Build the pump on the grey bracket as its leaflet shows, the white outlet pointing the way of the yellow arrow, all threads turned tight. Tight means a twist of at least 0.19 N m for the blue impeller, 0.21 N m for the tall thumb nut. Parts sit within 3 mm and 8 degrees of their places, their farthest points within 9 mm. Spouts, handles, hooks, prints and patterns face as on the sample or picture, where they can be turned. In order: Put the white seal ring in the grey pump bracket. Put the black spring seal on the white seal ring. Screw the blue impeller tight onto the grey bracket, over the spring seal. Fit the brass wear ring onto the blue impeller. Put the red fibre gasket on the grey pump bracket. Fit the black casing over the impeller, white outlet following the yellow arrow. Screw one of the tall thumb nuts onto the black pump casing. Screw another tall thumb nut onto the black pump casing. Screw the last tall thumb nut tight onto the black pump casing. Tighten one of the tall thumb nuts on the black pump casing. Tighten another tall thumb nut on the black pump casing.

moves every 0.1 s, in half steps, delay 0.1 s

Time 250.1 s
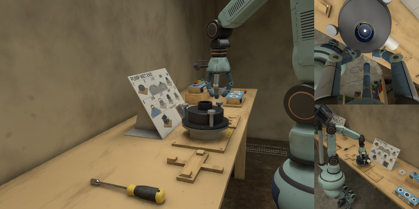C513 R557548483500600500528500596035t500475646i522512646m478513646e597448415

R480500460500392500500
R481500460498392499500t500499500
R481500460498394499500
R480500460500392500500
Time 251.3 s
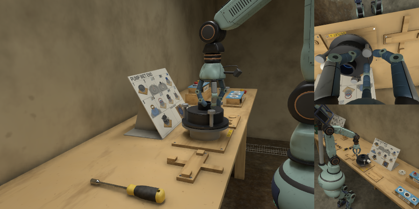C513 R546553460501600500414500448036t500474646i522513646m478513646e605448412

R500522500500444500500
R500512500500472500500
R500504500
hold
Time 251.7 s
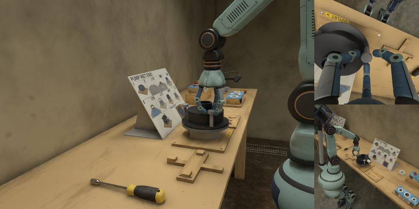C513 R546558460500600500444500417036t500474646i522513646m478513646e602448414

hold
R500500500500502500500t500504500i496498500m503498500
R500500500500506500500
R500500500500508500500t500504500i496498500
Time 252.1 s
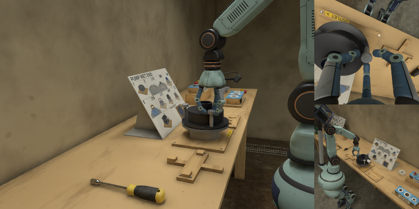C513 R546558460500600500443500418034t500475646i522512646m478513646e602448414

R500498500500510500500t500504500i496498500m503498500
R500500500500528500500t500504500i496498500
R500500500500548500500t500504500i496498500m503498501
R500500500500556500500t500501500i498499499m500499500
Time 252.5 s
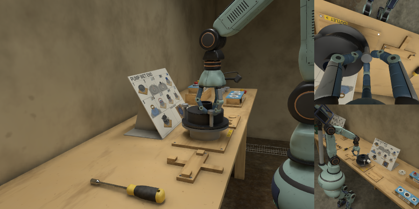C513 R546558460500600500434500425026t500479647i518510647m481511646e603448414

R500500500500556500500t500511494i484492491m514492492
R498500499500558500500t500522488i471485480m527484481
R498500499500558500500t500524485i468484476m530482478
R500498500500558500500t500519490i473488483m523485485
